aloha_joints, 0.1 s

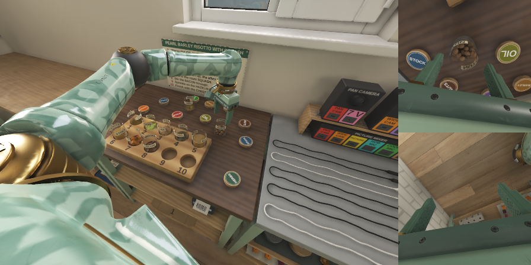R joints 57 115 -128 102 117 -14 -37, 29 -605 729, 0 -1 -100, -1 100 -1, 110. L joints 103 42 -99 77 124 -100 44, 590 293 920, 1 0 -100, 35 94 1, 72. Torso joints 274. Base. Head 40 45. Camera 155 52 1311, 54 45 -71, 64 -77 0
[1.796, 0.733, -1.730, 1.337, 2.165, -1.744, 0.774, 0.65, 1.001, 2.010, -2.237, 1.776, 2.048, -0.242, -0.646, 1.00, 0.274, 0.000, 0.000, 0.000, 0.699, 0.787]

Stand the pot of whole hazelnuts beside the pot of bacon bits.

[1.756, 0.726, -1.727, 1.329, 2.125, -1.704, 0.758, 0.65, 1.001, 2.010, -2.237, 1.776, 2.048, -0.242, -0.646, 1.00, 0.274, 0.000, 0.000, 0.000, 0.698, 0.787]
